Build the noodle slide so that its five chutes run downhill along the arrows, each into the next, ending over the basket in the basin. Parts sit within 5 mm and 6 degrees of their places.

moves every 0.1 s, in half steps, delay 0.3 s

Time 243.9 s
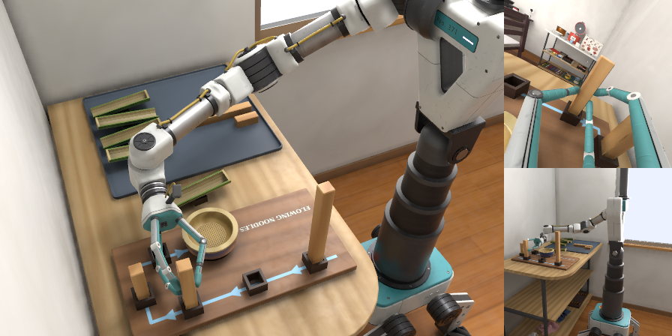C545 R466714378535517408406500465026t500475699i513511698m488511697e505677507

hold
Rt500499500i502501500m498501500
Rt500498500i502501500m497501500
Rt500497500i503501500m497501500
Rt500494500i509503501m491504501
Rt500496500i509503501m490503501
Rt500499500i508503501m491503501
Ri504501501m495501501
hold
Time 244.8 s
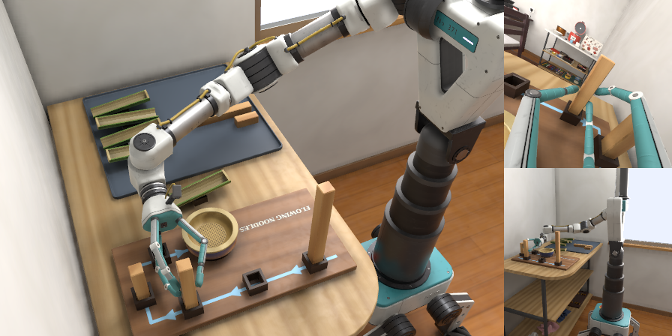C545 R466714378535517408406500465039t500469699i520513698m481514698e505677507

hold
R502494503
R501490509
R495482522
R491476534
R488470555501500502500
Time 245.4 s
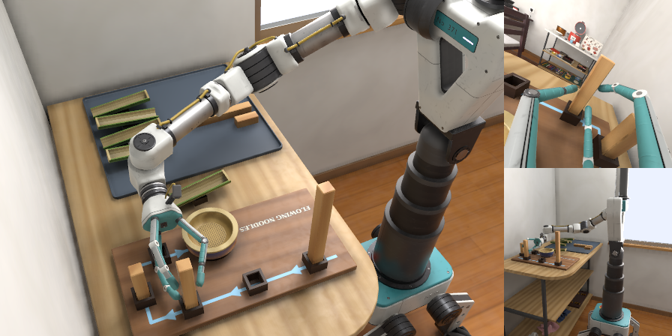C545 R466714378535517408406500465048t500469699i526515699m474516699e505677507

R491466575503500505500
R495468600509500511500
R502470622516502518500e495466634
R507476633523500525500e501450646
R512480637528500532500e504438647
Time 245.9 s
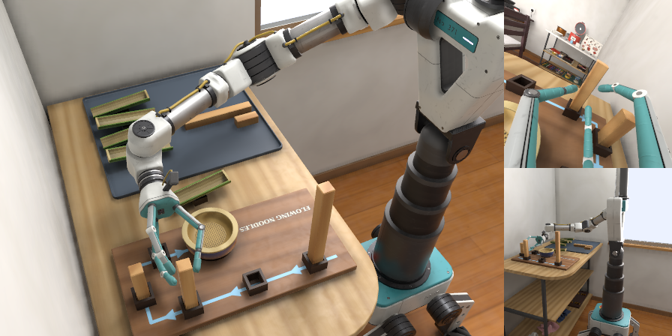C545 R463709387534518408406499465048t500469699i526515699m474516699e504675519

R516484637530498533500
R518488636532498534500
R518490636533498533500
R517492634533496533500
R517494634533496533500
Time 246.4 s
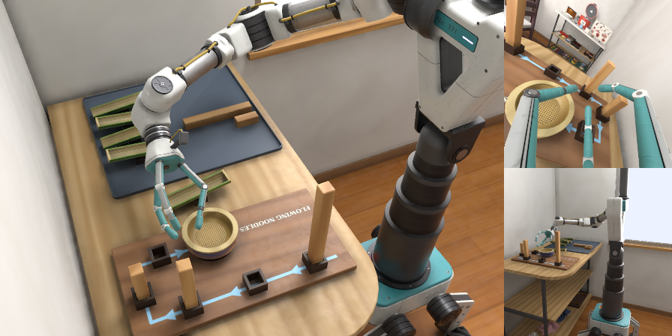C545 R464707414528539412407488464048t500469699i526515699m474516699e505664548

R519496633534494531500
R519498633534492531500e540436588
R519500633536492529500
R519502633536490529500
R520502632536490529500
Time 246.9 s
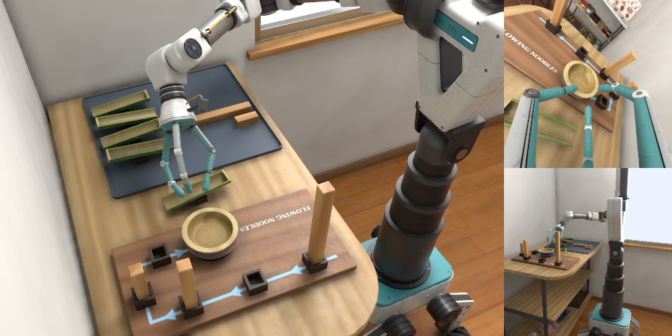C545 R466708441519562424412476459048t500469699i526515699m474516699e512652569

R520504632536490529500
R519506630537490528500
R519508630538490526500
R519508630538488526500
R519510630539488525500
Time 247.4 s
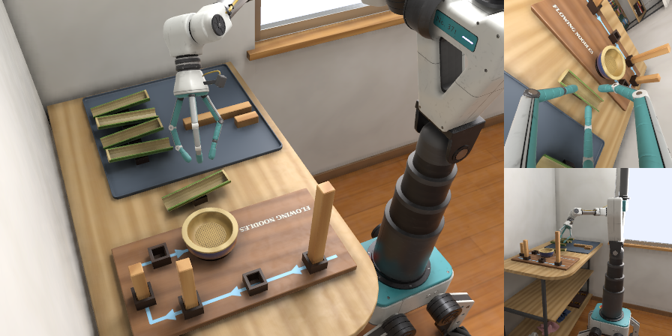C545 R469710469508581442421470447048t500469699i526515699m474516699e522641583

R519512630539488525500
R519514630540488522500
R518516628540486522500
R520518627539486520500
R518520621538488518500
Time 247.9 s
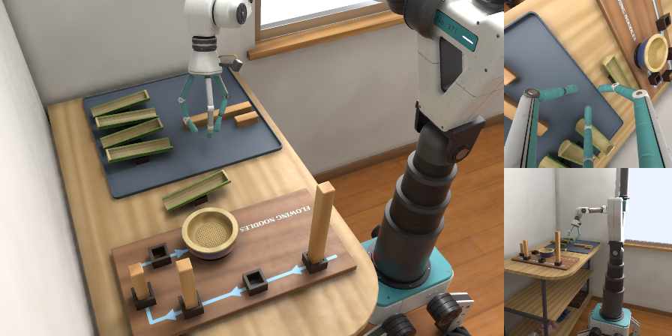C545 R471713496496593465430472434048t500469699i526515699m474516699e533633593

R517522612533490514500
R514522600526492512500
R511522581517494508500
R510520560
R508514538
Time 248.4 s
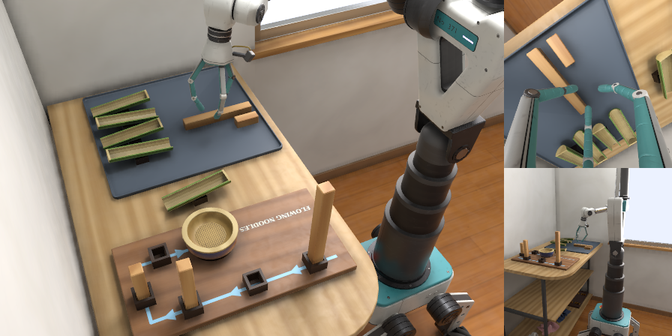C545 R474718522486598488439482423048t500469699i526515699m474516699e543627599

R504508521
hold
hold
hold
hold
